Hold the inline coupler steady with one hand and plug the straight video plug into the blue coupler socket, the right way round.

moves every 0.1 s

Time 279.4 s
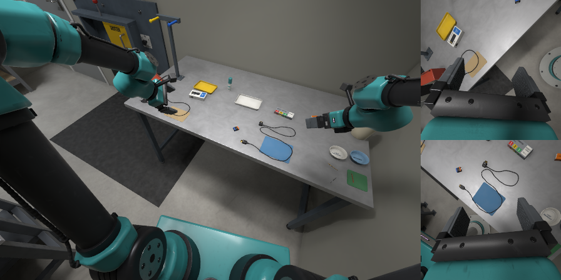C552 R602611360472576559594509533094 L460612389551575542513542410094

hold
R492503503501503502500
R481508509503508504500
R470512513505512505500
R464514515505515506500
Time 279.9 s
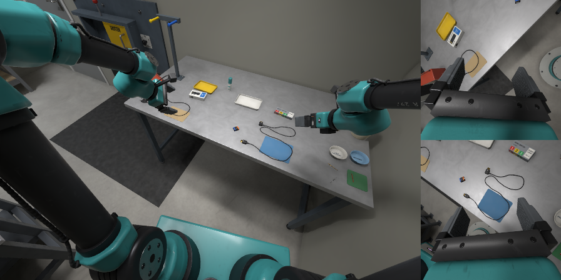C552 R593615364476571566597514520094 L460612389551575542513542410094

R461516517504516505500
R460517518504517504500
R459518518503518503500
R459519518501518501500
R459518519500518499500
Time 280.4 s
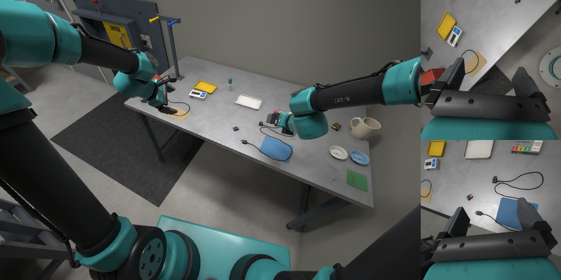C552 R571625374496567574598518488094 L460612389551575542513542410094

R460518518500517498500
R462518517500517497500
R464518517499517496500
R466518517499517496500
R467518516500517496500
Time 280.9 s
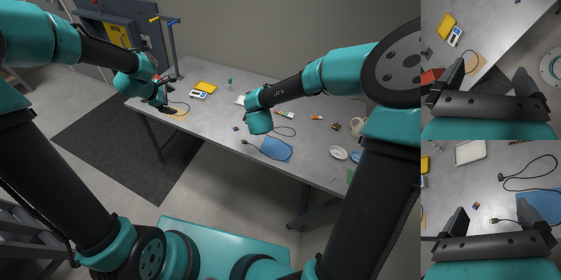C552 R551635383525567570589512457094 L460612389551575542513542410094

R469517515500517495500
R471517515499517495489
R474517514499517496500
R475517513500517496481
R476518513500517496500
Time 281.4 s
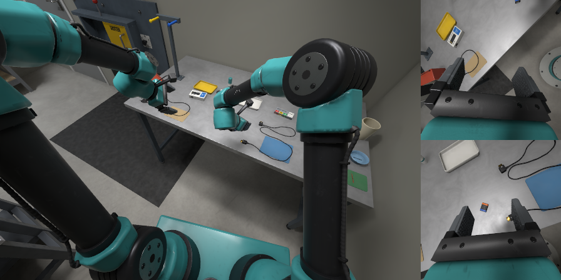C552 R536644391551565557571505430071 L460612389551575543513542410094

R479518513499517497487
R482519513499518497500
R486520513499518498487
R493520511499516499500
R499517508499513499500
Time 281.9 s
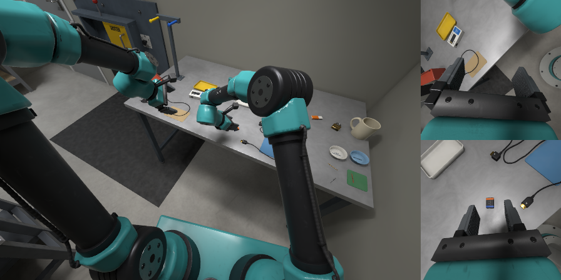C552 R528654397569563536545501411050 L460612389551575543513542410094

R503512506499510499500
R503508503499508500500
R502504502
R501502501500501500500
hold
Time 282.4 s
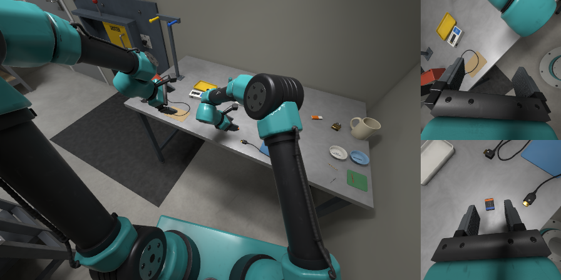C552 R530657399572564528537500407050 L460612389551575542513542410094

hold
R501500501500500500492
R505504503
R511509506500500500488
R515513509
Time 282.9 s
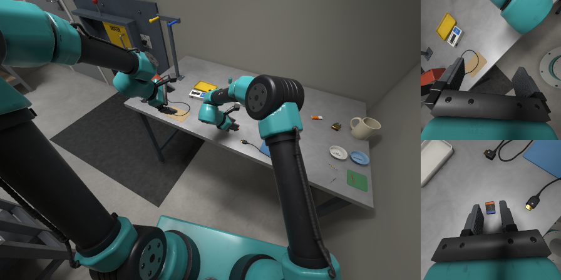C552 R532659400572564528537500407033 L460612389551575542513542410094

R515515510501500499500
R511515508
R508513505
R504510502
R501506501
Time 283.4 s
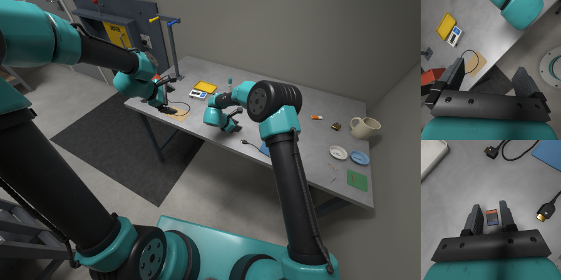C552 R537667404572563528536500407034 L460612389551575542513542410094

hold
R501501500
R501500500500500500466
R500500500
hold
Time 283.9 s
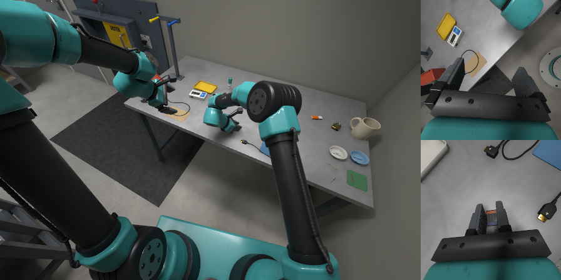C552 R538667404572563528536500407022 L460612389551575542513542410094

hold
hold
hold
R500500500499497500500
R500499501499494501500
R500498501498489502500
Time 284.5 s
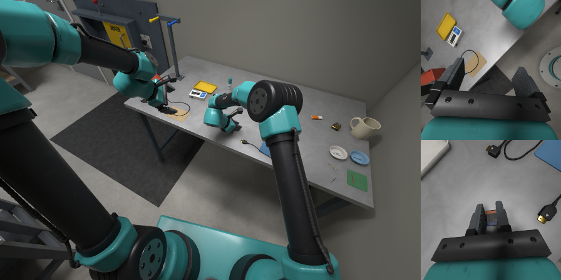C552 R538667404571563531541500409021 L460612389551575542513542410094

R500497502497485503500
R499496502496482503500
R499496502496482503500
R499496502497482503500
R499496502497482504500
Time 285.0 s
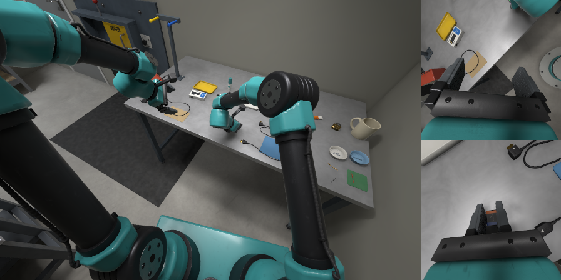C552 R537665405555569547567497426021 L460612389551575542513542410094

R499496502497482504500
R499496501498482503500
R498496501498482503500
R498496501498481503500
R499496502498481503500
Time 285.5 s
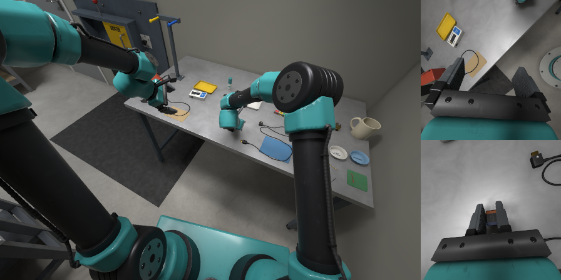C552 R536663406532574560589499454021 L460612389551575542513542410094

R498496501499482502500
R498496501499482502500
R498496500499481503500
R498495501500482503500
R497496500500482502500
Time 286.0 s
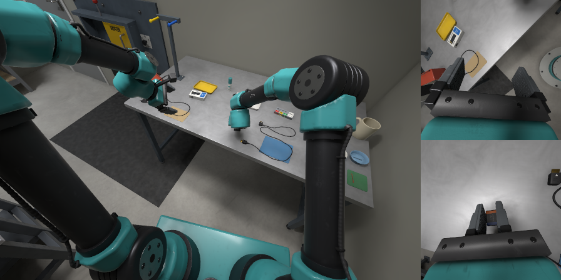C552 R535660406507575565599502487021 L460612389551575542513542410094

R498497500500481502500
R498499500501481502500 L502501501
R497502500501482502500 L509507504498502499500
R497504500500482502500 L518513507496505497500
R498505500500481502500 L529520512494508496500
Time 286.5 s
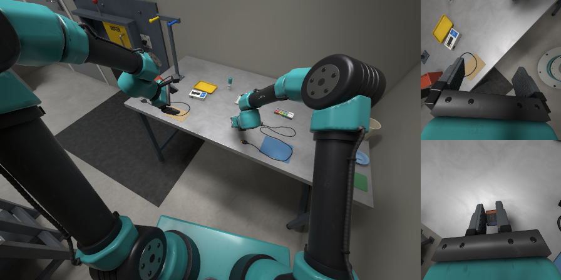C552 R534661406482575564597505522021 L464615391554575538510539409094

R498504499501481502500 L536525515492509495500
R499505499502481502500 L539529516492510495500
R498504499502481502500 L539528515492510495500
R498504500502482502500 L539528514492510495500
R498504499502482502500 L538528513492510495489
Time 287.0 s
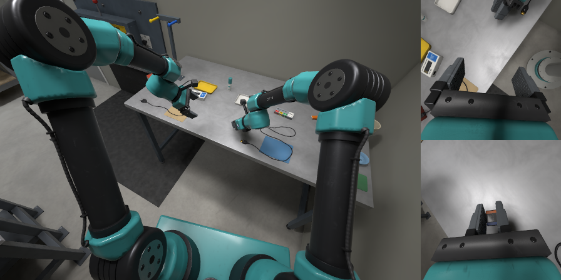C552 R533663406460572557585506552021 L482628398564574518498526403094

R498505498503482502500 L539529513492510494500
R499504498503482502500 L538529513492509494480
R499504499504481502500 L538530512492509495500
R499504499504482502500 L538530510492510495487
R499505498504482503500 L539531509492510495500
